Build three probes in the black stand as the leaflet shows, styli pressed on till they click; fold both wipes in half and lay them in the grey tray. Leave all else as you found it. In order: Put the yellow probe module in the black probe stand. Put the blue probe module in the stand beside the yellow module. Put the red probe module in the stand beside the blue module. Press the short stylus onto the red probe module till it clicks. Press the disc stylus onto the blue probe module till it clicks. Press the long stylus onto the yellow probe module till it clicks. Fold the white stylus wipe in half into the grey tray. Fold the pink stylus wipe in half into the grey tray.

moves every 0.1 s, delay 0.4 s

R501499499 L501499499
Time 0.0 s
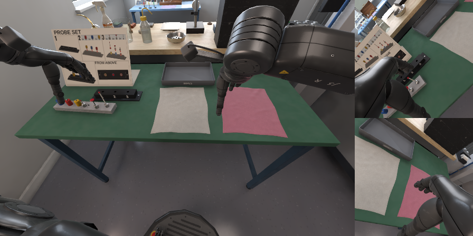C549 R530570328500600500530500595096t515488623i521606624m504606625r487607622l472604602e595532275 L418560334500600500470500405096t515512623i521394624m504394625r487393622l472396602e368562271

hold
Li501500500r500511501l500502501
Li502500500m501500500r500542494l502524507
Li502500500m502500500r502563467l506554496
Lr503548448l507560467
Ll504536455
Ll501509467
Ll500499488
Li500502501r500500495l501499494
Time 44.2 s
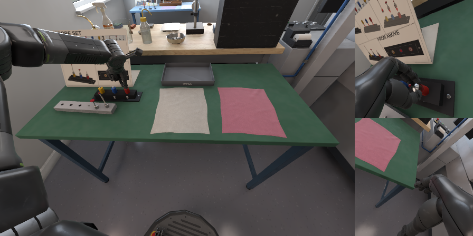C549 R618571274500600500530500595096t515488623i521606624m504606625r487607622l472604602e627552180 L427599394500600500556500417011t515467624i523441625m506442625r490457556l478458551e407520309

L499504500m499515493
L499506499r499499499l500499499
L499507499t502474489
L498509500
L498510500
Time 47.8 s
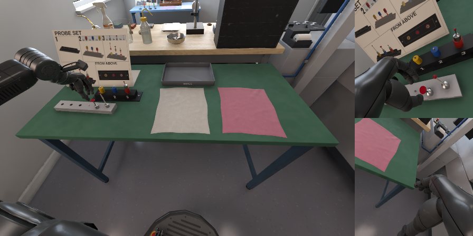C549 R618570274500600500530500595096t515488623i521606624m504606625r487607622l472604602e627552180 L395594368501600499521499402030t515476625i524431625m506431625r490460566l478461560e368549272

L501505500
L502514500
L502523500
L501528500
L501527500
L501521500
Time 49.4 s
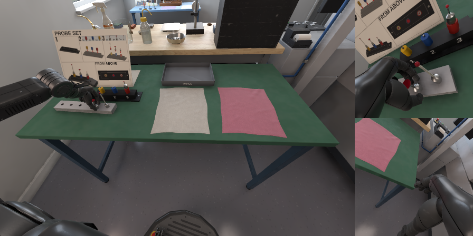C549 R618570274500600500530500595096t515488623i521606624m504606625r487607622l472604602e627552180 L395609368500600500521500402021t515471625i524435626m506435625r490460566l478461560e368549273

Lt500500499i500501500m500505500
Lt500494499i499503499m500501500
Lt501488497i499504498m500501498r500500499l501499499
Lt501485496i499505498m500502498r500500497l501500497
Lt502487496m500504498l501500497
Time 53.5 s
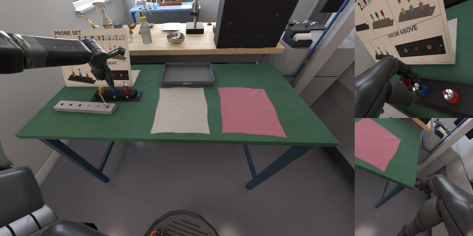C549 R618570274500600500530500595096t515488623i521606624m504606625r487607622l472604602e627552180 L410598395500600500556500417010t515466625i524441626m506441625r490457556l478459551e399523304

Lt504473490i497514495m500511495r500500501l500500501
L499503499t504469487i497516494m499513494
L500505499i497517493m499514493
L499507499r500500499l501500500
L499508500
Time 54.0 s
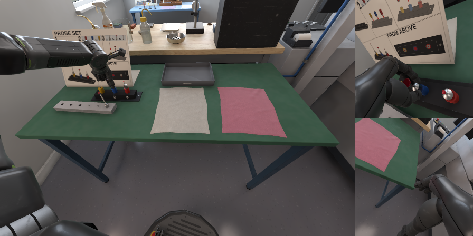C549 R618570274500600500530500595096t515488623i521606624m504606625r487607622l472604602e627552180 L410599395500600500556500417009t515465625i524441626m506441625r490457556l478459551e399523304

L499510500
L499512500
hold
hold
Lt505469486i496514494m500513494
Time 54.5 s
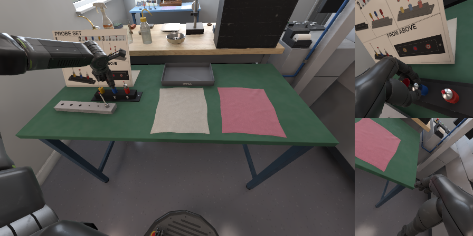C549 R618570274500600500530500595096t515488623i521606624m504606625r487607622l472604602e627552181 L410599396500600501556501417008t514465625i524442625m505441624r490457556l478459551e399523305

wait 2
L499506500t502484494i499508497m500507497
L499503500t500501500i501501500m500501500
L499502500i500499500m500499500
Lt500501500m500498500
Lt500501500i500498500m500498500
Lt500502500i500497500m500497500
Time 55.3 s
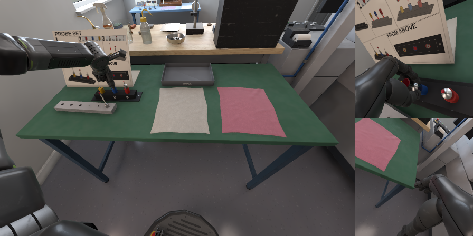C549 R618570274500600500530500595096t515488623i521606624m504606625r487607622l472604602e627552181 L410599396500600501556501417009t514465624i524442625m505441624r490457556l478459551e399523305

Lt501505499i500494499m500495500r500502503l500501502
Lt501504500i500496500r500503504l500502505
Lt501502500m501499501r500502506
L499498499t501503500i500497500m501498500
L500489499t500503500i499496500m501497500l501500502
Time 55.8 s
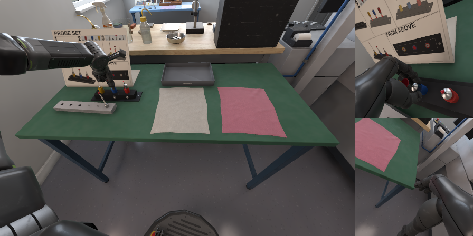C549 R618570274500600500530500595096t515488623i521606624m504606625r487607622l472604602e627552180 L410600395500600500556500417016t514469625i524438625m505437625r490457556l478459551e399523305

L500479499t500503500m500497500r500500502
L500466499r500500502l501500502
L499459497500501500500r500500502l500500502
L498463488500507500500r500500502
L497475477500513500500l500500501
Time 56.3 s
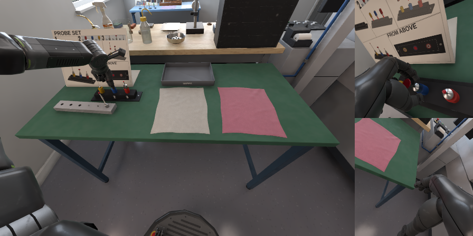C549 R618570274500600500530500595096t515488623i521606624m504606625r487607622l472604602e627552180 L410596395500600500556500417028t515475624i523432625m507432625r490460563l479461557e398522304

L496488470500516500500
L495496469499517500500
L496499469499518500500
L496500469499518500500
L497500471499517500500
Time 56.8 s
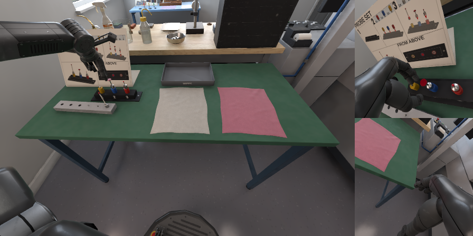C549 R618570274500600500530500595096t515488623i521606624m504606625r487607622l472604602e627552180 L409582388500600500543500410029t515475624i523431625m506432625r490460566l478461559e389518293

L497501473499516500500
L498504480499512500500
L499507488500507500500
L500505495
hold
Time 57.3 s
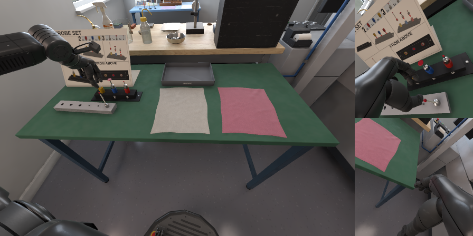C549 R618570274500600500530500595096t515488623i521606624m504606625r487607622l472604602e627552180 L408582374500600500517500401029t515475624i523431625m506432625r490460566l478461559e376527281

L501499500499500500500
hold
L500500500
L500506500
L501516500
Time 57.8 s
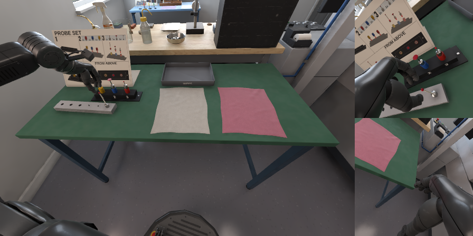C549 R618570274500600500530500595096t515488623i521606624m504606625r487607622l472604602e627552180 L407584369500600499508499400029t515475624i523431625m506432625r490460566l478461559e371535276

L502527500501500499500
L502536500
L500540500
L500537500
L500531500
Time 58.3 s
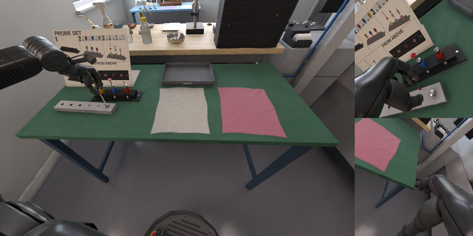C549 R618570274500600500530500595096t515488623i521606624m504606625r487607622l472604602e627552180 L408590369500600499508499400029t515475624i523431625m506432625r490460566l478461559e371537276

L501523500
L500513500
L500505500
hold
hold
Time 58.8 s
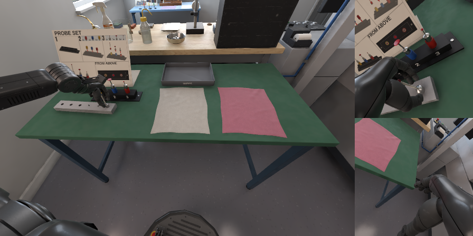C549 R618570274500600500530500595096t515488623i521606624m504606625r487607622l472604602e627552180 L408607369501600500508500400029t515475624i523431625m506432625r490460566l478461559e371539278

Lt500494500i500505500m500504500
hold
Lt500495500i500505500m500505500
Lt500495500i500505500m500505500
Lt500495500i500505500m500505500
Lt500495500i500505500m500505500
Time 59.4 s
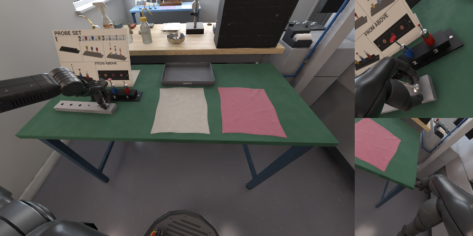C549 R618570274500600500530500595096t515488623i521606624m504606625r487607622l472604602e627552180 L408608369501600500508500400024t515472625i523434625m506434625r490460566l478461559e371539279

Lt500500499i500506500m500505500
Lt500496498i500502499m500501499
Lt501490497i500503498m500502498r500500499l501500499
Lt502484496i499503498m500504498r500500497l501500497
Li499505498m500506498
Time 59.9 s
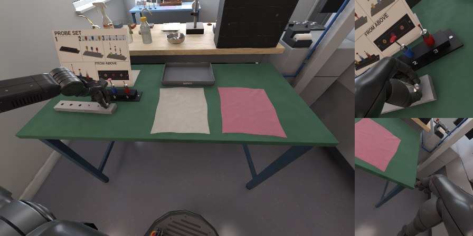C549 R618570274500600500530500595096t515488623i521606624m504606625r487607622l472604602e627552180 L408608369501600500508500400012t515468625i524441626m506440626r490460566l478461559e371539279

Li499506498r500500497l501500497
Lm499506497r500500497
Ll500500498
Lr500500497l500500498
hold
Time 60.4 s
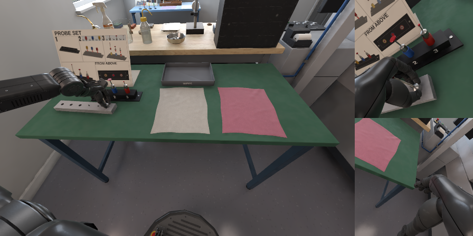C549 R618570274500600500530500595096t515488623i521606624m504606625r487607622l472604602e627552180 L408608369501600500508500400010t515466624i524441625m507440625r490460563l479461557e371539279

Lr500499497l500499498
hold
L501500501
Lr500499499l500499499
hold
hold
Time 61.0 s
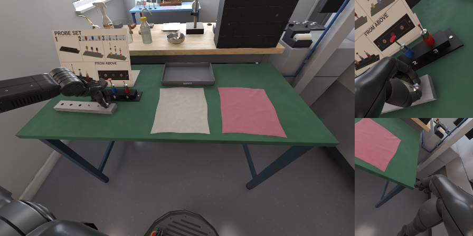C549 R618570274500600500530500595096t515488623i521606624m504606625r487607622l472604602e627552180 L408608369501600500508500400010t515466624i524441625m506440625r490460558l479460553e371539279

L501488501t501487496r500499499l500499499
L500475502
L498460506500498500500
L494456510500494501500
L488468521500488501500
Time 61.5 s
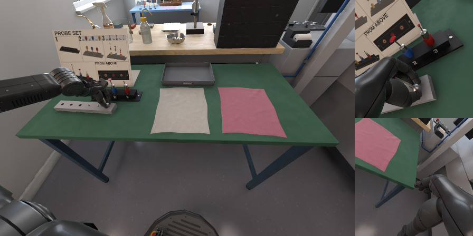C549 R618570274500600500530500595096t515488623i521606624m504606625r487607622l472604602e627552180 L408608370501600500508500400010t515466624i524441625m506441625r490459557l478459552e372539279

L483486531499483500500
L479498537499480500500
L480500538500479501500
L480499536501480501500
L482499534501481501500
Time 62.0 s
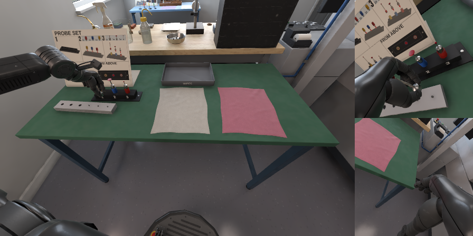C549 R618570274500600500530500595096t515488623i521606624m504606625r487607622l472604602e627552180 L404592376500600500519500402010t515466624i524441625m506440625r490458556l478458551e377529283

L486503525501486500500
L491506516501491500500
L495504507
L498501502500498501500
hold
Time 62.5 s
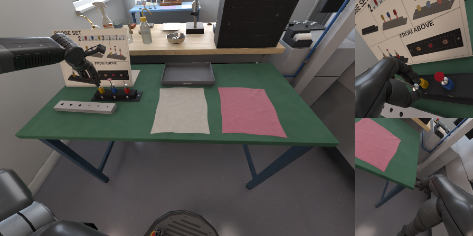C549 R618570274500600500530500595096t515488623i521606624m504606625r487607622l472604602e627552180 L395592394500600499551499414010t515466624i524441625m506440625r490458556l478458551e391524299

hold
L500499499501500500500
hold
hold
hold
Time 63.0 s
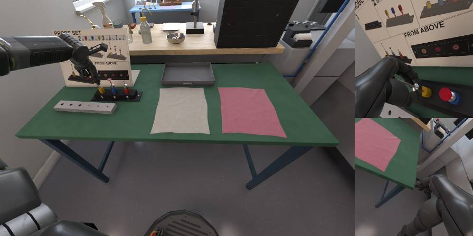C549 R618570274500600500530500595096t515488623i521606624m504606625r487607622l472604602e627552180 L393594397500600499556500417010t515466624i524441625m506440625r490458556l478458551e394524301

hold
hold
L499498499
L499498498
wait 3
L500500500
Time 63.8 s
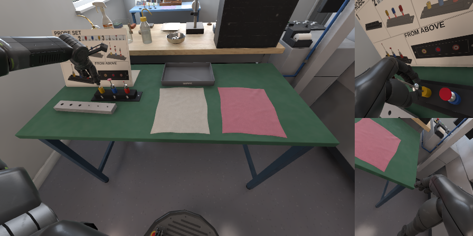C549 R618570274500600500530500595096t515488623i521606624m504606625r487607622l472604602e627552180 L393594396500600500556500417010t515466624i524441625m506440625r490458556l478458551e393524300

L501502499
L501504499
L501505499
L500505499t500488496i498507498r499499500
L500504499
L500504499
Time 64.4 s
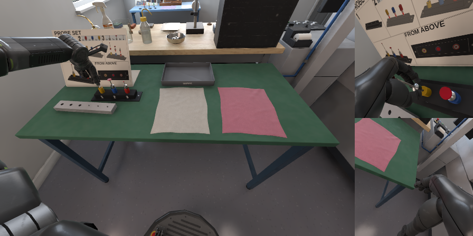C549 R618570274500600500530500595096t515488623i521606624m504606625r487607622l472604602e627552180 L393594396500600500556500417010t515466624i524441625m506440625r490458556l478458551e393524300

L500504499
L500505500
L500505500
L500503500
hold
